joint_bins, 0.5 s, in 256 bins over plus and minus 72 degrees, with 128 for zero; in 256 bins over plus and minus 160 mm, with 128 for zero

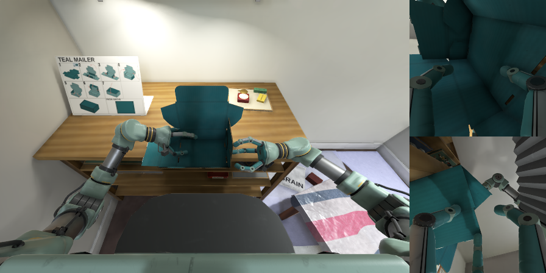R joints 29 52 -48 98 -53 69 22, 405 -122 100, -5 100 -5, -69 0 73, 71, tips 0 -44 147, 37 21 147, -37 22 146. L joints 27 27 -21 100 -123 85 143, 510 75 52, 21 -85 -49, -66 25 -71, 97, tips 0 54 146, 50 -29 147, -50 -29 147. Torso joints 358. Base. Head 0 50. Camera 98 -1 569, 64 0 -77, 0 -100 0

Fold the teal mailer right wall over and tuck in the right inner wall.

109 128 137 137 135 103 123 127 128 129 128 128 128 128 128 128 128 128 128 128 128 128 128 128 211 128 128 128 128 128 128 129 129 128 128 128 128 128 128 128
